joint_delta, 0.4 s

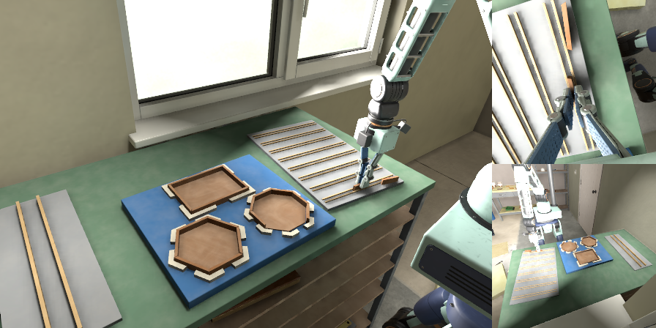R joints 27 39 0 125 0 16 77, 372 -168 40, 0 0 -100, -98 22 0, 5. Torso joints 413. Base. Camera -1 645 620, 61 -57 -55, -66 -75 4

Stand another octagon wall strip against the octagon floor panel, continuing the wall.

R499473499507502520499495 B500500500
